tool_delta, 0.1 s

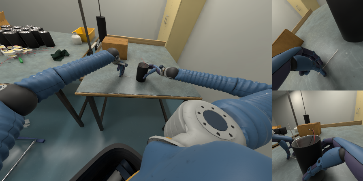R 117 434 655, -82 57 5, -5 -15 99, 92, tips 15 -15 141, 23 93 142, 6 90 142, -11 85 137. L -80 488 678, 1 100 -3, -25 -3 -97, 21, tips 15 -24 144, 24 -60 142, 7 -60 142, -9 -31 71. Camera 504, 8 70 71, 99 -12 0

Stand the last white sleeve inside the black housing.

R500500500500500500485t500504501i500496500m500499500r500500500 L500500507500500500495t500495500i500504500m500504500r500500500
